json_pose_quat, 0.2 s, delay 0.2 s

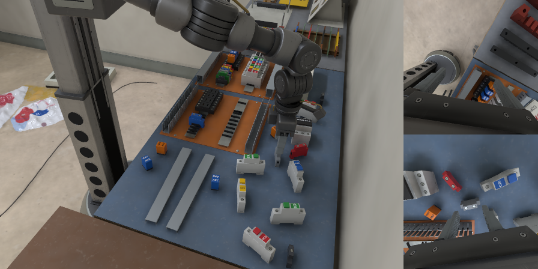R 633 -214 76, 0 0 -100, 8 -100 0, 52. L 300 460 172, 0 0 -100, 99 14 0, 110. Base. Camera 558 -937 712, -16 73 -66, 98 22 1
{"right": {"position": [0.633, -0.214, 0.076], "rotation": [0.000, 0.999, 0.042, 0.001], "gripper": 0.052}, "left": {"position": [0.300, 0.460, 0.172], "rotation": [0.000, -0.655, -0.756, 0.001], "gripper": 0.110}, "base": [0.000, 0.000, 0.000]}

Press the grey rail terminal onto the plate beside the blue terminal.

{"right": {"position": [0.634, -0.214, 0.068], "rotation": [0.001, 0.999, 0.043, 0.002]}}
